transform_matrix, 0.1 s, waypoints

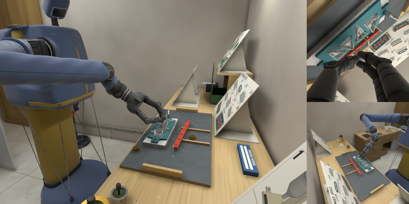R 779 -182 103, 82 15 -56, 30 72 63, 0, tips 0 -8 176, 15 7 177, -15 6 177. Base. Camera 994 -902 428, -31 90 -31, 95 32 -2
matrix: -0.496 0.297 0.816 0.779 0.677 0.720 0.149 -0.182 -0.544 0.627 -0.558 0.103; gripper: 0.000; thumb: 0.000 -0.008 0.176; index: 0.015 0.007 0.177; middle: -0.015 0.006 0.177
base: 0.000 0.000 0.000

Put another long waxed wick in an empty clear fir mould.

matrix: -0.506 0.285 0.814 0.779 0.672 0.722 0.164 -0.183 -0.541 0.630 -0.557 0.090; thumb: 0.000 -0.004 0.175; index: 0.015 0.004 0.176; middle: -0.015 0.003 0.176
